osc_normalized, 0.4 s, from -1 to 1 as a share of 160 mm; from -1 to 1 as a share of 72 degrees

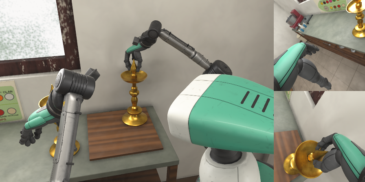R 528 -465 1087, -2 1 -100, 95 -31 -2, 28, tips 14 25 124, 24 67 125, 6 68 125, -10 40 63, -21 40 57. L 519 133 1138, 0 0 -100, -100 0 0, 96, tips 15 12 123, 21 -106 124, 4 -106 125, -13 -107 122, -28 -104 102. Base. Camera 144 514 1568, 31 -81 -50, -94 -35 -1

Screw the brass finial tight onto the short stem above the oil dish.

[-0.005, -0.006, 0.001, -0.006, -0.003, -0.611, 0.72, -0.008, -0.057, 0.017, 0.003, 0.025, 0.006, 0.001, 0.013, 0.004, 0.001, 0.002, -0.003, 0.004, -0.001, -0.003, 0.000, 0.000, 0.000, 0.000, 0.000, 0.000, -1.00, 0.000, 0.000, 0.000, 0.000, 0.000, 0.000, 0.000, 0.000, 0.000, 0.000, 0.000, 0.000, 0.000, 0.000, 0.000, 0.000, 0.000, 0.000]
